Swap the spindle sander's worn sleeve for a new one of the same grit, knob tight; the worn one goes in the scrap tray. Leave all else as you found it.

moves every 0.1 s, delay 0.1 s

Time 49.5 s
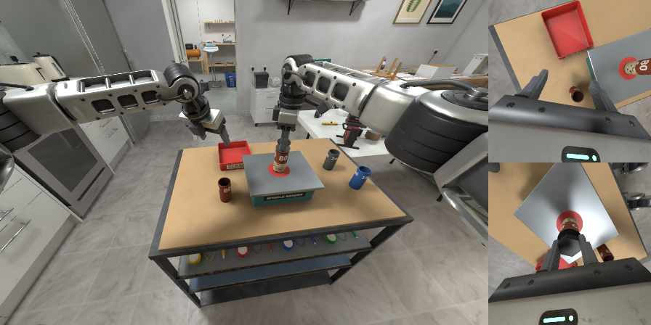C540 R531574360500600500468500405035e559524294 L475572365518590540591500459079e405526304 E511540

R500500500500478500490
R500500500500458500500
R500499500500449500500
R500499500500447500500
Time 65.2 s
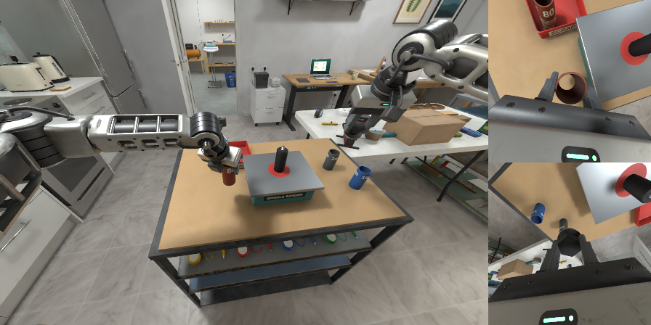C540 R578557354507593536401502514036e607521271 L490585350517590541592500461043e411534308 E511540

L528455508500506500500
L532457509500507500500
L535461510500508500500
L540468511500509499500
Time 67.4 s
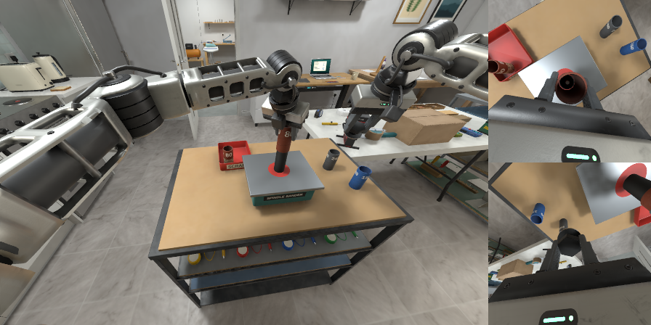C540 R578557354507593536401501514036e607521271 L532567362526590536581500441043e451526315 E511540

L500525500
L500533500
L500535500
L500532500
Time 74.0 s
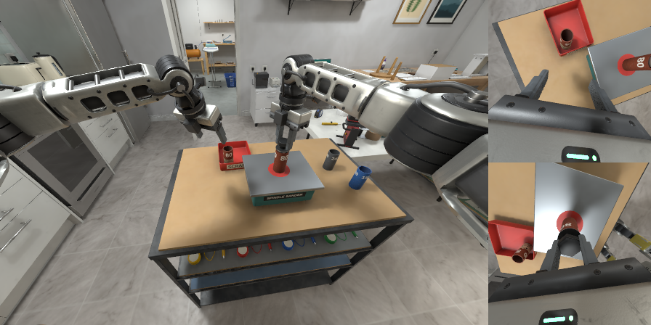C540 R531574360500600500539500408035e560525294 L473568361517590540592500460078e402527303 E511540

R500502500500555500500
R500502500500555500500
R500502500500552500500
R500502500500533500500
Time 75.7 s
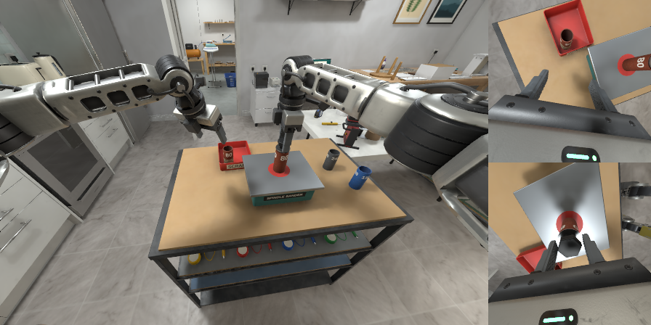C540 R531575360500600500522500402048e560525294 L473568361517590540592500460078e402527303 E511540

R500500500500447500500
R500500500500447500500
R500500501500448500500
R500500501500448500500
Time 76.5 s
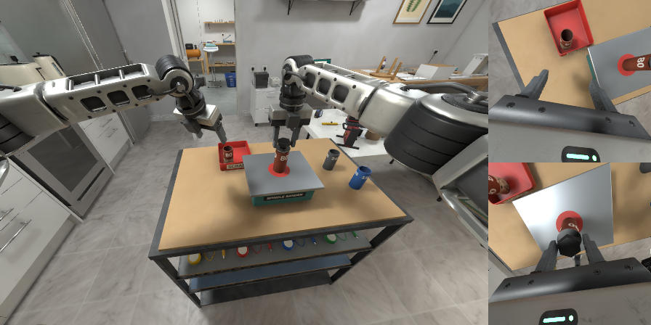C540 R531575360500600500597500526048e560525294 L473568361517590540592500460078e402527303 E511540

R500499500500447500500
R500500500500448500500
R500500500500448500500
R500500500500447500500
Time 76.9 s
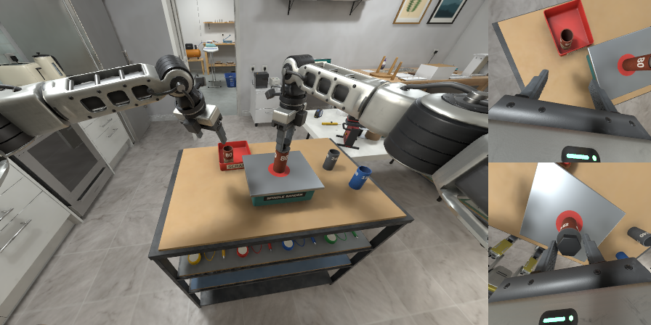C540 R531574360500600500549500587048e560525294 L473568361517590539592500460078e402527303 E511540

R500500500500447500500
R500500500500447500500
R500500500500447500500
R500500500500447500500
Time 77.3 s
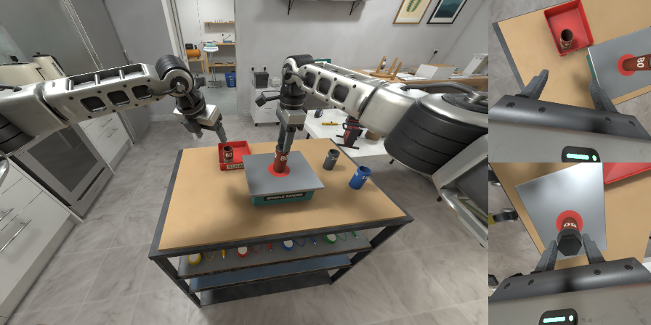C540 R531574360500600500470500595048e560525294 L473568361517590539592500460078e402527303 E511540

R500499500500448500500
R500499500500448500500
R500500500500447500500
R500500500500447500500
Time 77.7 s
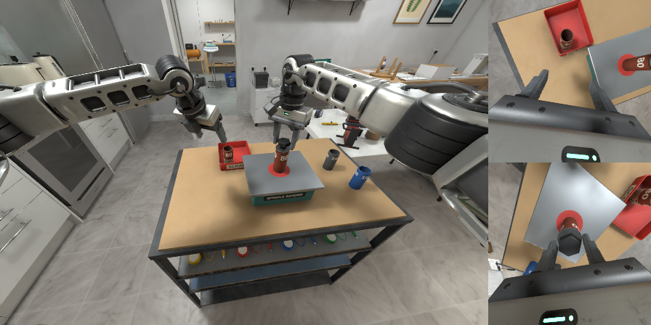C540 R531574360500600500411500545048e560525294 L473568361517590539592500460078e402527303 E511540

R500500500500459500500
R500500500500481500500
hold
hold
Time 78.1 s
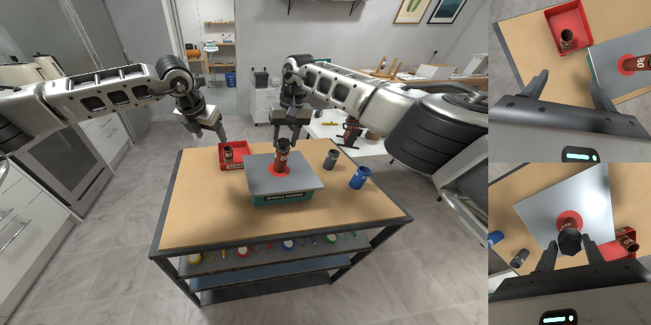C540 R531574360500600500400500499048e560525294 L473568361517590539592500460078e402527303 E511540

R500500500500500500460
R500500500500500500460
R500500500500500500460
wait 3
R500500500500500500490
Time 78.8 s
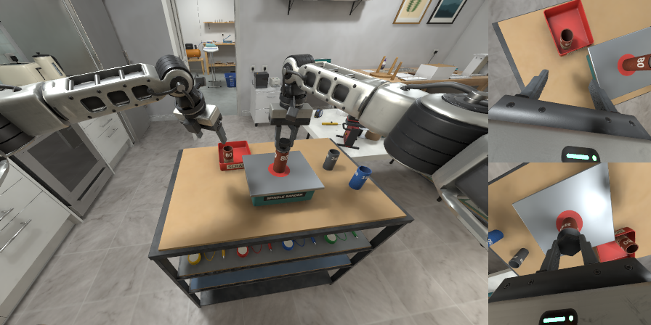C540 R531574360500600500400500499035e560525294 L473568361517590539592500460078e402527303 E511540

R500500500500500500490
R500500500500512499490
R500500500500533499500
R500500500500548500500
R500500500500552500500
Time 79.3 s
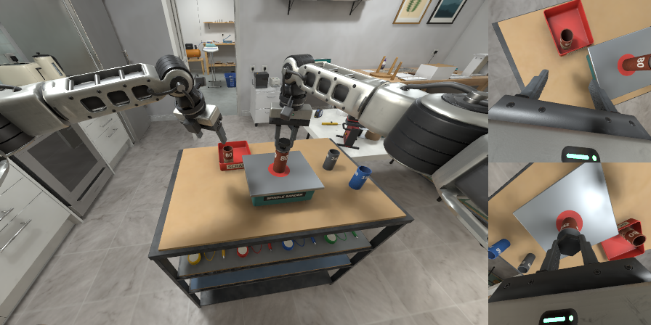C540 R531574360500600500405500532035e560525294 L473568361517590540592500460078e402527303 E511540

R500500500499553500500
R500500500500553500500
R500500500500553500500
R500500500499553500500
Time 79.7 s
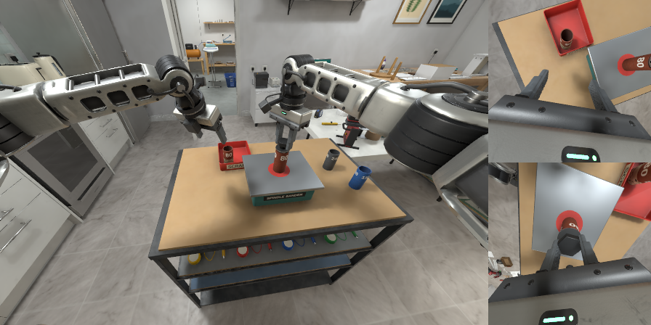C540 R531574360500600500457500590035e560525294 L473568362517590540592500460078e402527303 E511540

R500500500500553500500
R500500500500553500500
R500500500499553500500
R500500500500553500500
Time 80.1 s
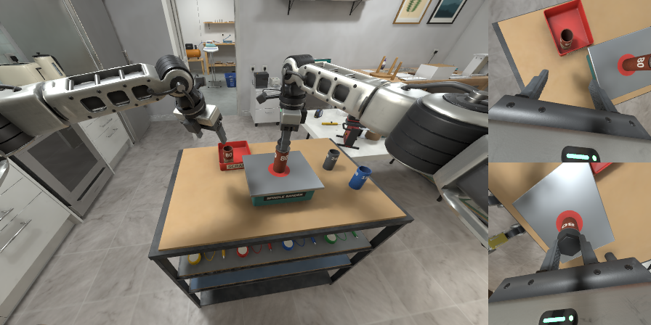C540 R531574360500600500536500593035e560525294 L473568361517590540592500460078e402527303 E511540

R500500500500553500500
R500500500500553500500
R500500500500552500500
R500500501500552500500
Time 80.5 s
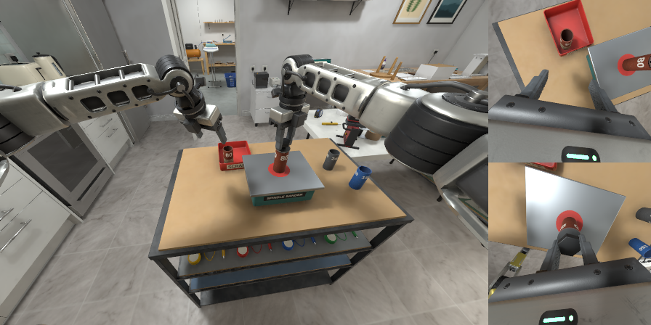C540 R531574360500600500592500539035e560525294 L473568361517590540592500460078e402527303 E511540

R500500501500553500500
R500500501500553500500
R500500501500553500500
R501500500500553500500
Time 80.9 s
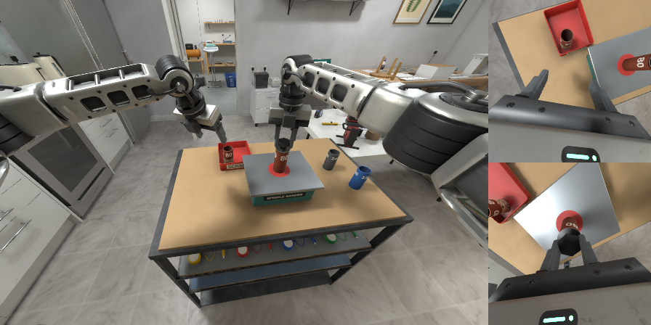C540 R531574360500600500592500461035e559525294 L473568361517590540592500460078e402527303 E511540

R501500500500553500500
R501500500500553500500
R501500500500553500500
R501500500500553500500
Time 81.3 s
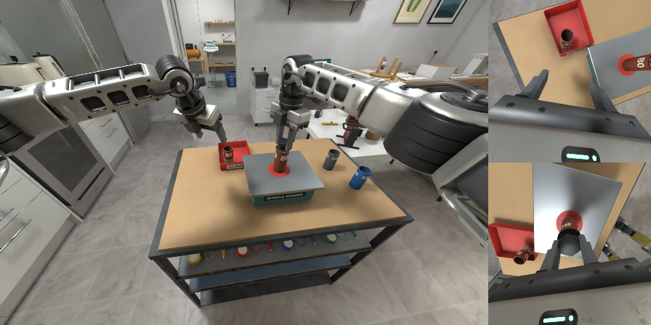C540 R531574360500600500536500407035e559525294 L473568361517590539592500460078e403527303 E511540

R501500500500553500500
R501500500500553500500
R501500500500541500500
R501500500500519500500
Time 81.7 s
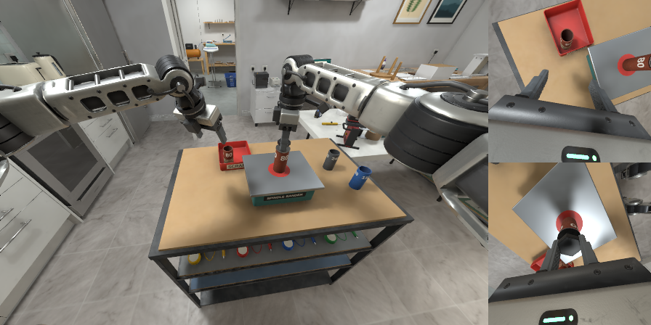C540 R531574360500600500459500409035e560525294 L473568361517590539592500460078e403527303 E511540

R501500500500505500500
hold
hold
R501500500500500500513
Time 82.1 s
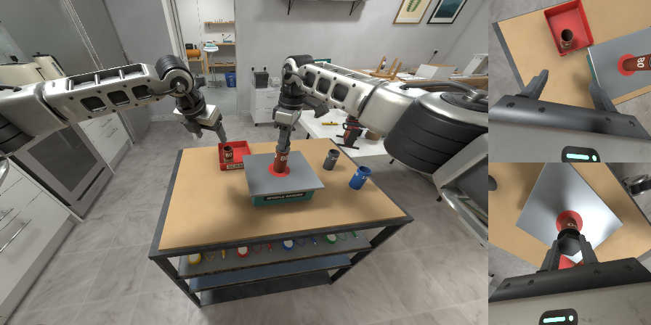C540 R531574360500600500450500413035e559525294 L473568361517590539592500460078e403527303 E511540

hold
hold
hold
R499500500500487500500
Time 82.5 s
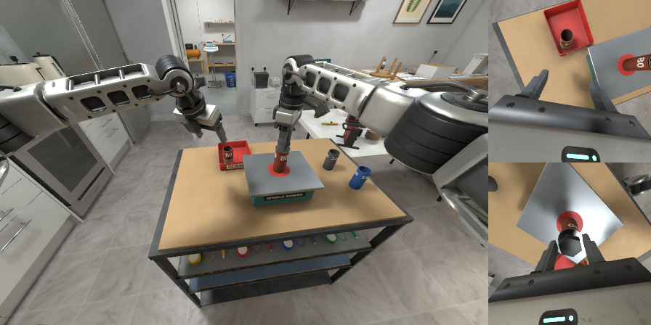C540 R531574360500600500450500413048e559525294 L473568361517590540592500460078e402527303 E511540

R499500500500466500500
R500500500500452500500
R500500500500448500500
R500500500500447500500
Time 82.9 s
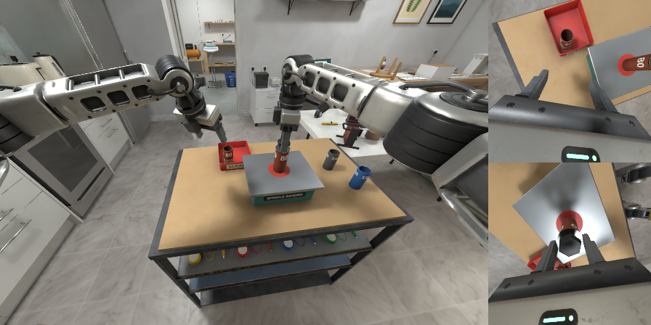C540 R531574360500600500502500400048e559525294 L473568361517590539592500460078e402527303 E511540

R500500500501447500500
R500500500501447500500
R500500500500448500500
R500500500500448500500
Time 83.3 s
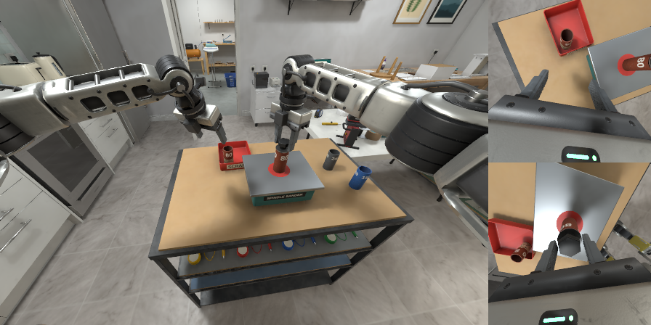C540 R531574360500600500574500432048e560525294 L473568361517590540592500460078e403527303 E511540

R500500500500447500500
R500500500500447500500
R499500500500447500500
R500500500500447500500
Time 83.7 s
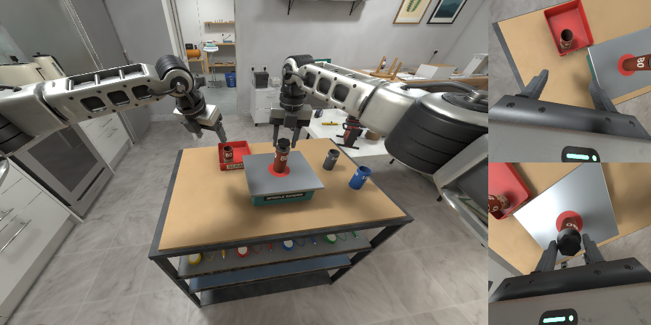C540 R531574360500600500600500506048e560525294 L473568361517590539592500460078e402527303 E511540

R500500500500447500500
R500500500500447500500
R500500500500448500500
R500500500500448500500
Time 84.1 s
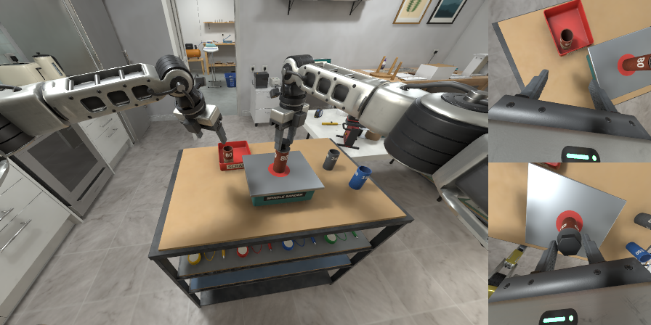C540 R531574360500600500565500576048e560525294 L473568361517590539592500460078e402527303 E511540

R500500500500447500500
R500500500500447500500
R500500500500447500500
R500500500500447500500
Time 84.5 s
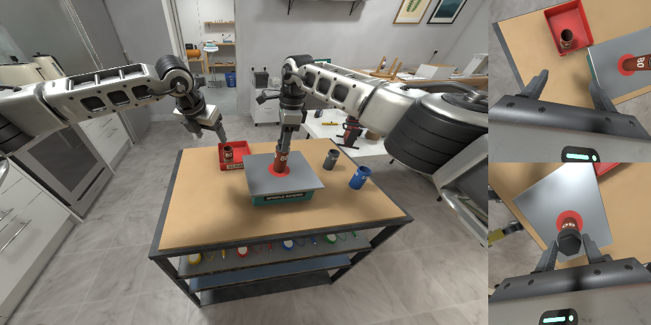C540 R531574360500600500490500599048e560525294 L473568361517590539592500460078e402527303 E511540

R500500500500447500500
R500500500500448500500
R500500500500448500500
R500500500500447500500
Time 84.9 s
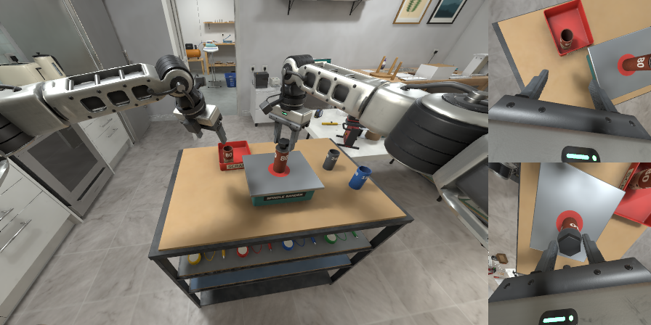C540 R531574360500600500421500562048e560525294 L473568361517590539592500460078e402527303 E511540

R500500500500447500500
R500500500500459500500
R500500500500481500500
hold
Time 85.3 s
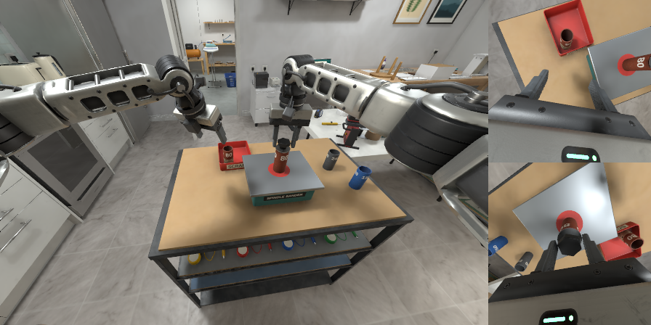C540 R531574360500600500400500500048e560525294 L473568361517590539592500460078e402527303 E511540

hold
R500500500500500500460
R500500500500500500460
R500500500500500500460
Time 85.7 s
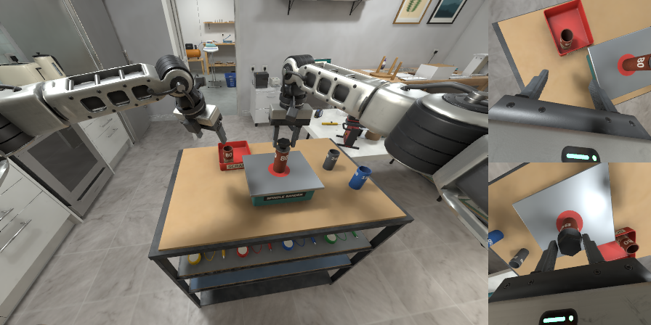C540 R531574360500600500400500499035e560525294 L473568361517590539592500460078e402527303 E511540

R500500500500500500490
R500500500500512500490
R500500500500534500490
R500500500500548500500
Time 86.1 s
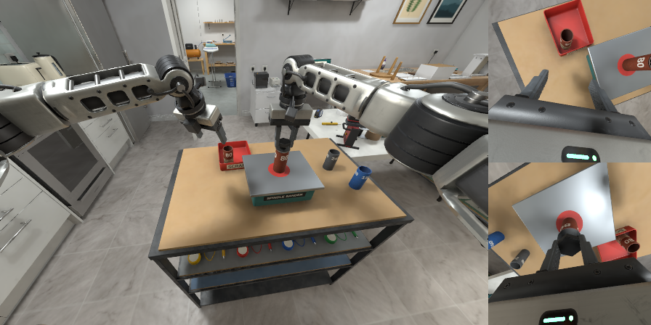C540 R531574360500600500401500513035e560525294 L473568361517590539592500460078e402527303 E511540

R500500500500552500500
R500500500500553500500
R500500500500553500500
R500500500500553500500
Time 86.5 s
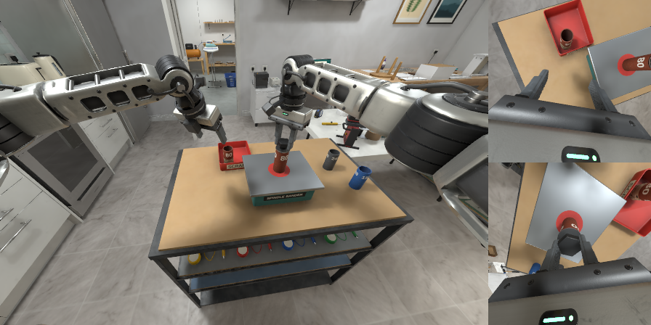C540 R531574360500600500440500580035e560525294 L473568361517590539592500460078e402527303 E511540

R500500500500553500500
R500500500500552500500
R500500500500552500500
R500500500500553500500
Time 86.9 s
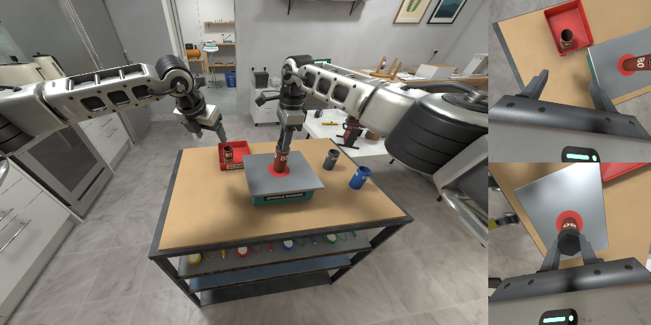C540 R531574360500600500516500599035e560525294 L473568361517590540592500460078e402527303 E511540

R500500500500553500500
R500500500500553500500
R500500500500553500500
R500500500500553500500
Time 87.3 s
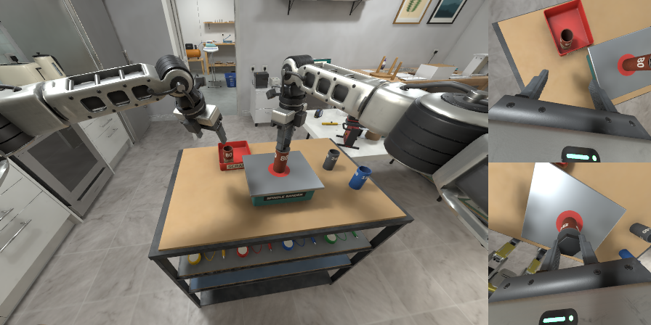C540 R531575360500600500582500557035e560525294 L473568361517590539592500460078e402527303 E511540

R500500500500553500500
R500500500500553500500
R500500500500553500500
R500500500500553500500
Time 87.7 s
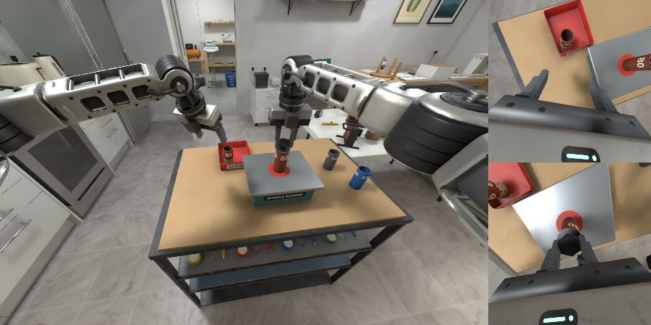C540 R531575360500600500598500480035e559525294 L473568361517590539592500460078e402527303 E511540

R500500500500553500500
R500500500500553500500
R500500500500553500500
R500500500500553500500
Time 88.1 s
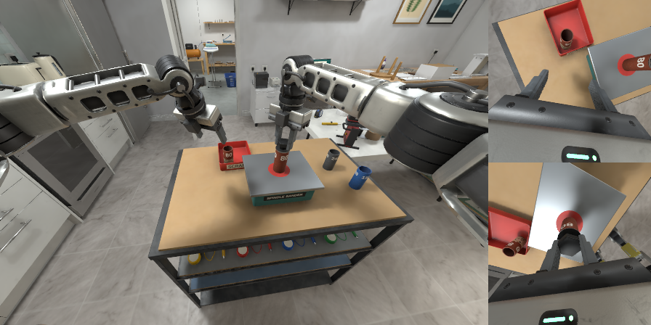C540 R531575360500600500553500415035e559525294 L473568361517590539592500460078e402527303 E511540

R500500500500552500500
R500500500500552500500
R500500500500553500500
R500500500500541500500
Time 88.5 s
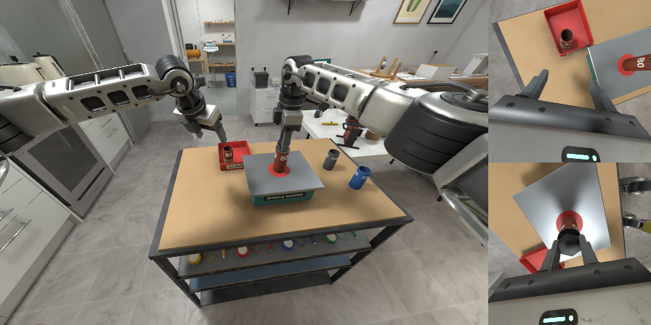C540 R531575360500600500476500403035e560525294 L473568361517590539592500460078e402527303 E511540

R500500500500520500500
hold
hold
R500500500500500500513
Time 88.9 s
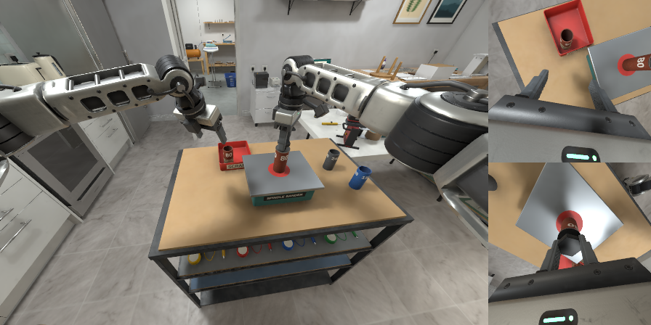C540 R531575360500600500451500413035e560525294 L473568361517590539592500460078e402527303 E511540

hold
hold
hold
R500500500500496500500
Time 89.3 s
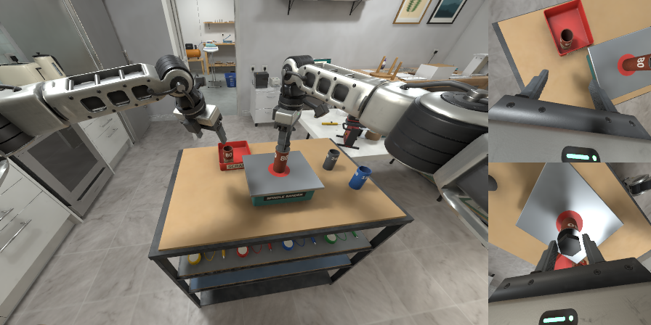C540 R531575360500600500450500413048e560525294 L473568361517590539592500460078e402527303 E511540

R500500500500477500500
R500500500500458500500
R500500500500449500500
R500500500500447500500
